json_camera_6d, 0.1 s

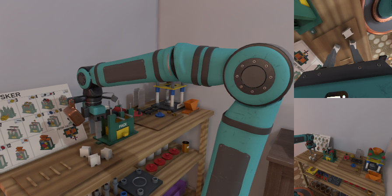R -206 139 810, 0 96 26, 63 21 -75, 45. Base. Camera 464, 0 -97 -26
{"arm": {"position": [-0.206, 0.139, 0.810], "rotation": [0.780, -0.166, 0.604, 0.626, 0.205, -0.752], "gripper": 0.045}, "base": [0.000, 0.000, 0.000]}

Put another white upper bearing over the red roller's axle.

{"arm": {"position": [-0.204, 0.178, 0.777], "rotation": [0.801, -0.151, 0.579, 0.599, 0.210, -0.773], "gripper": 0.045}, "base": [0.000, 0.000, 0.000]}
